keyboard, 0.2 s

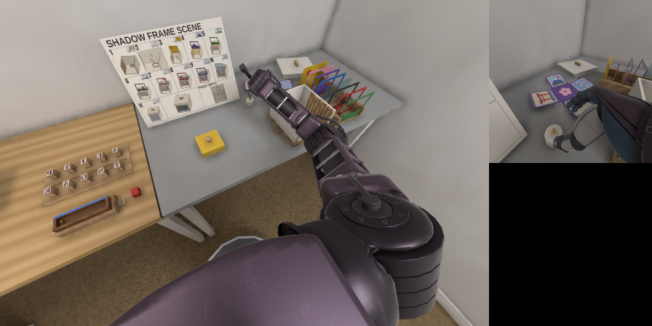R 47 433 619, -38 81 45, 76 0 65, 52, tips 12 7 104, 20 72 106, 5 72 105, -8 34 55, -18 33 50. Base. Camera 501, 0 85 52, 100 0 0

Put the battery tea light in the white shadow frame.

> a1 s2 x1
